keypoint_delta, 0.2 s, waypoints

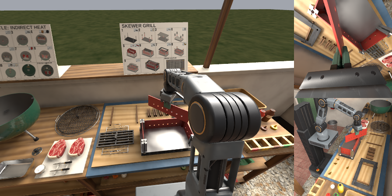R 118 454 487, 0 100 0, -55 1 -84, 3. Base. Camera 718, 0 63 77, 100 0 0

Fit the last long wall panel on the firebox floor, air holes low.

R504516395490500498513500500 B500500501
